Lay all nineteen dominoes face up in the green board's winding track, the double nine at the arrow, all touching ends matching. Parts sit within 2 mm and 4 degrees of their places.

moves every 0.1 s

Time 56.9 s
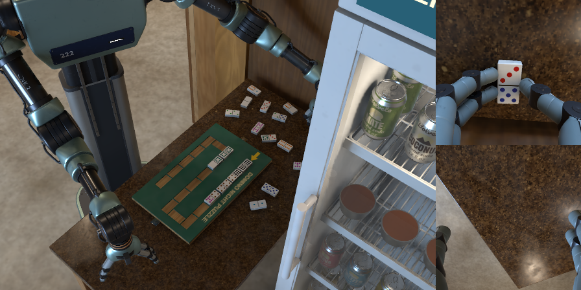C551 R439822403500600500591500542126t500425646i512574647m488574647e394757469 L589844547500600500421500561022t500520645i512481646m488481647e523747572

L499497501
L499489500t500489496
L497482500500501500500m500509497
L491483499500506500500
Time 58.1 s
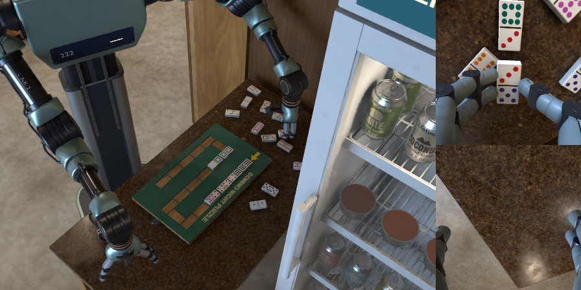C551 R439822403500600500591500542126t500425646i512574647m488574647e394757469 L557838539500600501500499600021t500519645i512481646m488481647e519738595

L451495488499541500500
L449496488500542500500
L450497489500540501500
L450495489500540501500
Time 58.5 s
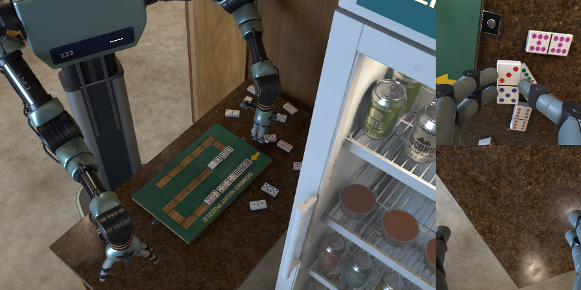C551 R439822403500600500591500542126t500425646i512574647m488574647e394757469 L536837534500600500558500582021t500519645i512481646m488481647e513740600

L450492488500542500500
L449494488500543500500
L449497489500542500500
L449498489500542500500
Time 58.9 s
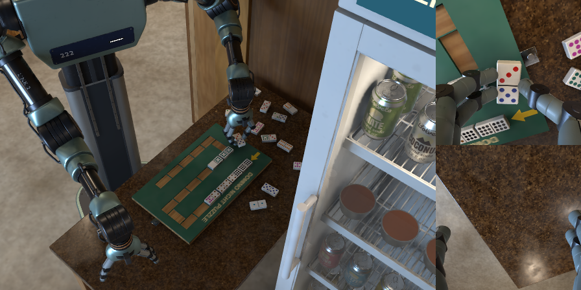C551 R439822403500600500591500542126t500425646i512574647m488574647e395757469 L518836529500600500592500540021t500519645i512481646m488481647e499751602

L450498488500542500500
L450496488500542500500
L450494488500542500500
L454494489501538500500
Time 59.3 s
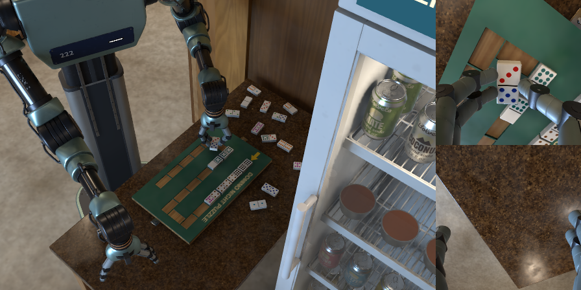C551 R439822403500600500591500542126t500425646i512574647m488574647e395757469 L495834524500600499596499473021t500519645i512481646m488481647e472763599

L458495490501534500500
L468495493500526500500
L478497496500518500500
L489498498500510500500
